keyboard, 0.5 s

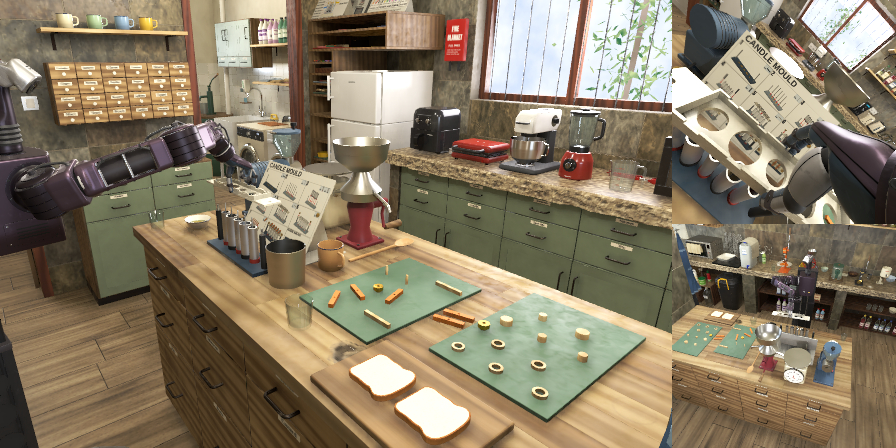R -298 373 1415, -1 100 0, 76 0 65, 52, tips 13 7 105, 21 71 105, 5 72 105, -9 36 47, -18 35 42. Base. Camera 1537, 0 33 94, 100 1 0

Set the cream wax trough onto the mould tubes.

> a10 f15 w21 e1 x14
